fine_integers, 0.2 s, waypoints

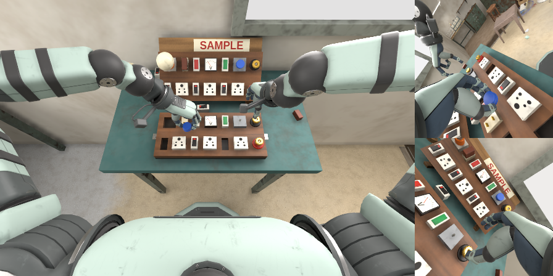R 460 -144 114, -1 0 -100, 100 9 -1, 60, tips 12 3 104, 20 76 105, 6 75 105, -8 33 56. L 406 63 89, 0 0 -100, 1 100 0, 21, tips 12 -21 104, 21 -56 106, 5 -54 105, -8 -35 48. Base. Head 0 63. Camera 117 0 570, 45 0 -89, 0 -100 0
46045,-14376,11384,-21142,-23119,39,5979,1216,310,10426,1990,7565,10529,556,7534,10502,-816,3337,5573,40568,6330,8903,142,31409,51,2131,1213,-2125,10423,2056,-5586,10574,499,-5447,10492,-811,-3465,4802,0,0,0,-7,11000

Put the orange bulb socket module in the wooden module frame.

50764,-18927,11305,-20810,-23570,57,6005,1216,285,10423,1987,7586,10528,558,7527,10503,-816,3337,5495,42277,-14,9442,121,31378,-50,641,1435,-4098,9829,1860,-4419,10247,482,-4662,10202,-808,-3471,4785,-9,-10,-2,-8,11000
